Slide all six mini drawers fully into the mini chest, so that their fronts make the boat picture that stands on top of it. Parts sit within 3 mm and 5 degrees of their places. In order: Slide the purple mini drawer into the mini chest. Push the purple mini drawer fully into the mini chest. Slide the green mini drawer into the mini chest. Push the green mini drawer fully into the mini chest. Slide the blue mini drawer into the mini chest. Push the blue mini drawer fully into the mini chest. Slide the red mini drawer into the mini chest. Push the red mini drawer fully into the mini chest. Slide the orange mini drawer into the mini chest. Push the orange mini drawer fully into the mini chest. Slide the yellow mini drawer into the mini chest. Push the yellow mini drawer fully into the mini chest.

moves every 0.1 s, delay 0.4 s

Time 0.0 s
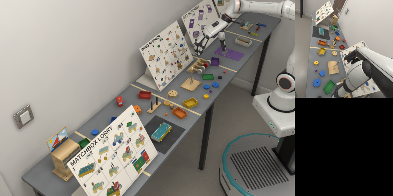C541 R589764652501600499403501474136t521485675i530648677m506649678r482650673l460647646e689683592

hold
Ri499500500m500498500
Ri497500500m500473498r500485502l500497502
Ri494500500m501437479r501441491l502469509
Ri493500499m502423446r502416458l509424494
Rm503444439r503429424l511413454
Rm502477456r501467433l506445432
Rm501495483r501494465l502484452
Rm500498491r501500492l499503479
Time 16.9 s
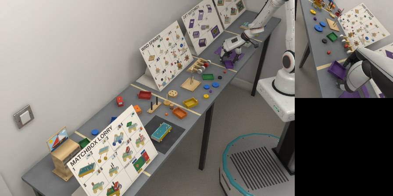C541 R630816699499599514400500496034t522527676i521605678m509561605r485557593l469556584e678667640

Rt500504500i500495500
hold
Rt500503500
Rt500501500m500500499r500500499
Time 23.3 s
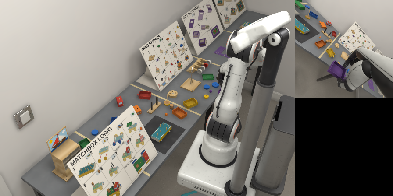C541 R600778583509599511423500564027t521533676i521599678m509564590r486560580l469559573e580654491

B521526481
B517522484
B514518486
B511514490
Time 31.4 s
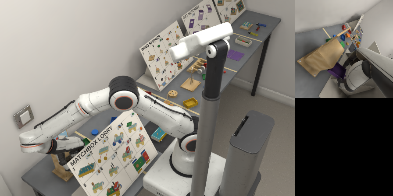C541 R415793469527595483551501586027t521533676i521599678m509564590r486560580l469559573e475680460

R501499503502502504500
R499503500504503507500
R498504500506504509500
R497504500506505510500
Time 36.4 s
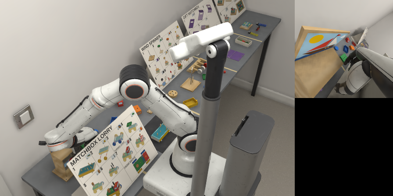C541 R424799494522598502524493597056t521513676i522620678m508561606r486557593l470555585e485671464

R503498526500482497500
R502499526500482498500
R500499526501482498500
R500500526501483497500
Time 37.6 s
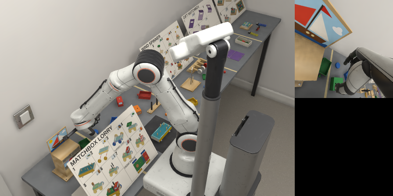C541 R425799526530593519449498586056t521513676i522620678m508561606r486557593l470555585e498664474

R502501504500496500500
hold
R501499501
hold
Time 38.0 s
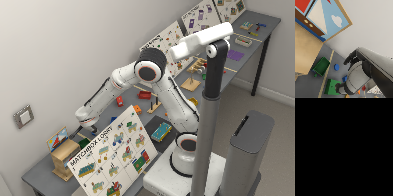C541 R426800530529593523439499580056t521513676i522620678m508561606r486557593l470555585e499663476

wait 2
R495502494
R488506488500500499500
R482510483
R480514481
R485517485
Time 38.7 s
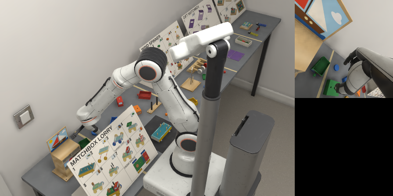C541 R426800531529593524437500578056t521513676i522620678m508561606r486557593l470555585e500663477

R492519492
R498518498
R501517500t500501500i499499500
R502514500t501505500i500495500m500500498r500501499l500500499
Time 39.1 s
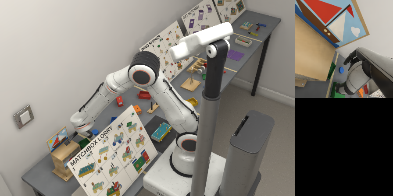C541 R419805524530592524438500578056t521513676i522620678m508561606r486557593l470555585e492667475

R502510500t501502500i500498500m500501500r500501500l500500499
R502505500t500501500l500500499
Rt500499500m500500501l500500501
hold
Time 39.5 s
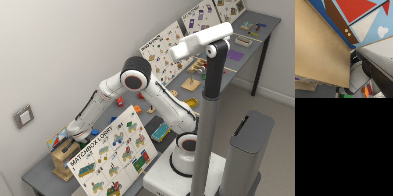C541 R416813522530592524438500578055t521513676i522620678m508561606r486557593l470555585e486671475

Rt500503500i500497500
Rt500505500i500495500
Rt500505500i500495500
Rt500505500i500495500
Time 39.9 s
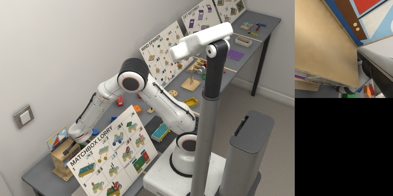C541 R416816522530593524437500578052t521516676i522617678m508562606r486558593l470555585e484673475

Rt500501500i500498500l500500499
Rt500505500i500495500m500500497r499500497l501500497
Rt500506500i500494500m500499495r499500496l501501496
Rt500507500i500493500r500500496l501501496
Rt500508499m501500495r500500496l501501496
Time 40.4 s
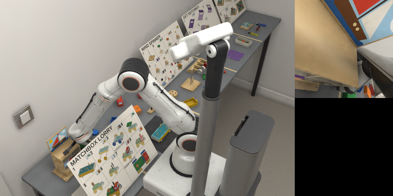C541 R416816522530593524437500578044t521521677i522612678m508562606r486558593l470555585e484673475

Ri501492499m501500495r500501496l501501497
Ri501493499r500501496l501501497
R501498501t501505500i501494500m500500496r500501496l500501497
R501491503499498500500i500496500m500501497l500501497
R500483506498495500500t500505500r499501498l500500499
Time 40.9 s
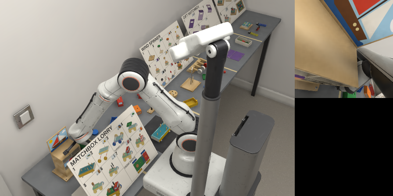C541 R416816522530593524437500578042t521522677i521610678m509561600r486558589l470557580e484673475

R498477508497491499500t500504500m500501500r499501500
R497476508497488499500t500503500i500497500m500500502r500500502l500499502
R496478508497486499500m500500503r500500503l501499503
R496483508496484499500t500503500i500498500m500500504r500499503l501499503
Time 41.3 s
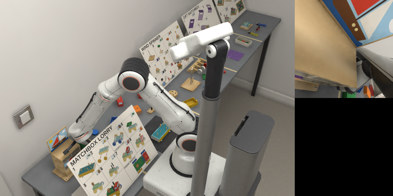C541 R416815523530593524436501577042t522522677i522610678m509562595r486558584l470558576e485672476

R496489507497484499500m500500504r500500503l501499503
R496493506498484499500r500500503
R497496505498483500500i500497500
R498497505498483501500t500504499i500496499
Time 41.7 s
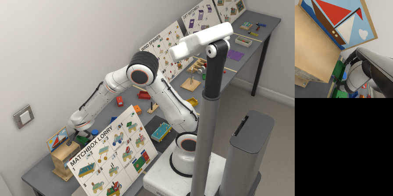C541 R414806526527593525424505565043t521522677i521611678m509562596r486558585l469557577e493666477

R498499504498484501500r500500499l500500499
R498501504499484501500i501496500m500500499
R499502504500483502500t500506500i501494500r500500498
R500501503499483502500t500507500i501492500m500500496r500501497l501501497
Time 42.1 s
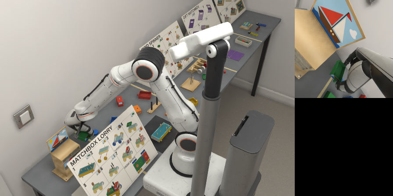C541 R412803529523593528410509544043t521522677i521611678m509562600r486558589l470556580e498664480

R500501503499484502500t501508499m500500496r500501496l501501497
R500500502499484502500t501507499i501494499m500500496r500501496l501501497
R501501500499484502500t500505499i500495499m500501497l500501498
R501500501500484502500t500504500i500496500m500501500r499500500l500501500
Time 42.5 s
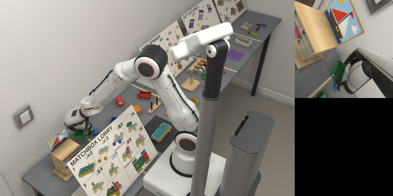C541 R410803530514594532402508519043t521522676i521611678m509562599r486558588l469556580e500664483

R501500500500486502500t500503500m500500502r499500502l500500502
R501501500500487502500t500505500
R501501499500488502500t500504500m500499502l501499501
R500501499500488502500i500497500m500500502r500500501l501499501
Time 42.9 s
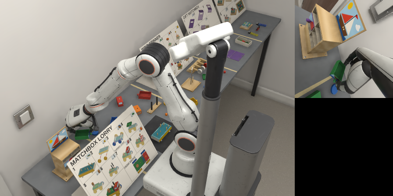C541 R409804531504594533400507494043t521522676i522610678m509562594r486559584l470558576e502664486

R500502499500488502500t500503500m500500502r500499502l501499502
R500504499500487502500m500500503r500499503
R499505499500487502500t501502500l500499502
R499507500500487502500i501498500m500500503r500500502l500500502
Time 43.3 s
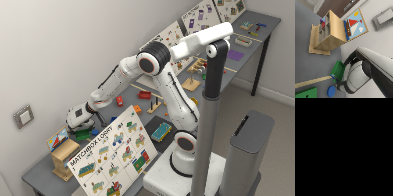C541 R408805531495594534404504473043t521522677i521611678m509562596r485559586l469558578e502664489

R497510499500488502500t500502500r500500502
R496512500500490502500m500500502
R495512500500492501500l501500501
R495511499501493501500t500504499i500497499
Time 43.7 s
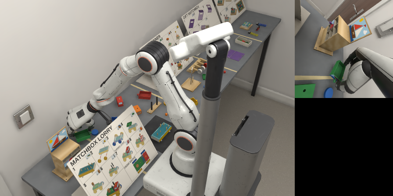C541 R407806530485594532411502455043t521521677i521611679m509562599r486558588l470556580e501666492

R496509499501495501500i500496499m500500499r500500499l501500499
R497507499500496501500t500505499i500495499m500500498r500500498
Rt500507500i500493500m500500496r500501496l500501497
Rt501508500i501492500m500500496r500501496l500501497
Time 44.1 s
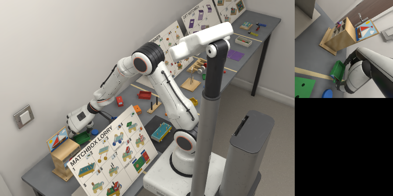C541 R404811530479593529419500441044t521521677i522611679m509562602r486558590l469556582e496670497

Ri501492499m500500496r500501496l501501497
Rt501506499i501494499m500500496r500501496l501501497
R501500500t500504499i500496499m500501497
R501502500i500497500m500500499r499500500l500499500
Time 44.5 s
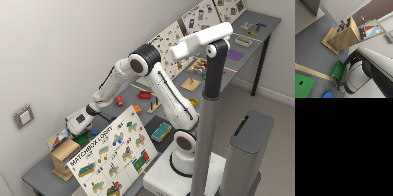C541 R402815530476593529423500436043t521522676i521610678m509562600r486558588l470557580e494673499

R501504500t500504500m500500502r500499502l500499502
R501504500t500506500i500494500
R502503500m500500501r500501500l501500500
Rm500500499
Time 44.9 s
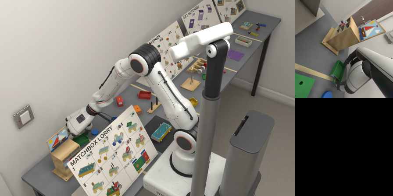C541 R402815530476593529423500436043t522522676i522610678m509562594r486559584l470558576e494673499

R501499500t500504500i501495500
Rm500500501
Rr500499501l500500501
Ri500496499
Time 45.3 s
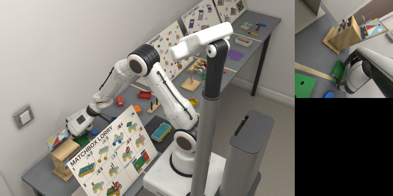C541 R402817530476593529423500436043t521522677i521610678m509562596r486558586l469557578e493674500

hold
hold
Rt500503500i500497500
R501499499t500501500i500499500
Rt500499500i500501500
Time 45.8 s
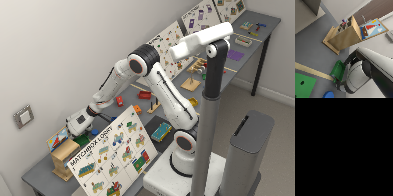C541 R402817530476593529423500436043t521522677i521610678m509562597r486558586l469557578e493674500

Rt500498500i500501500
Rt500498500i500502500
Rt500497500i500502500
Rt500494500i500506500m500500502r500500502l500500501
Rt500493500i500507500m500499505r500500503l501499503
Rt501495500m500499506l501498504
Rm500500505r500500503l501498504
Rm499500504r500500503l500500503
Rr500500503l500500502
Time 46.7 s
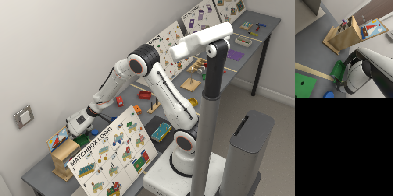C541 R403817530476593529423500436049t521517677i521614678m509562597r486558586l469557578e493674500

Rr500500503
Rt500501500r500499502l501500501
hold
R501497500
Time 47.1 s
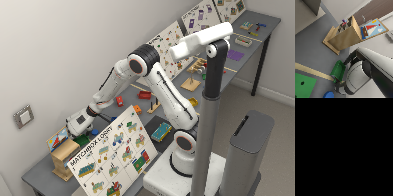C541 R403817530476593529423500436057t522512677i521620678m509562604r486558591l470555583e493674500

R502489498498502501500
R503482496496504501500
R507480497496506500500
R509482500496508499500
R510485501495510498500
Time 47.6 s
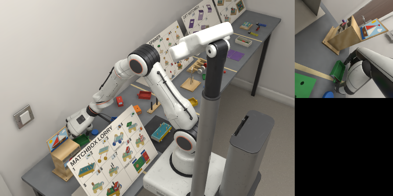C541 R402816530476593528423499437056t522513677i521620678m508561605r486557594l470555584e493674500

R508490501494511498500t500503500i501497500
R506495501494514497500t500508500i501491500
R505497501495516496500t500501500i501498500
R504498501496515496500t500505500i500495500m501500498r500500498l500500498
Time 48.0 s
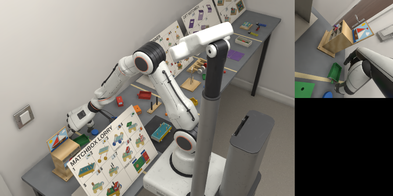C541 R405808529479595525416496445056t522513677i521620678m508561605r486557594l470555585e498669497

R503498502496515497500t500501500m500501500r500500501l500500501
R502498502497515498500t500504500i500495500r500500501l500500501
R502497502498516498500t500504500i500496500m500500501l500500501
R502497502498517498500t500504500
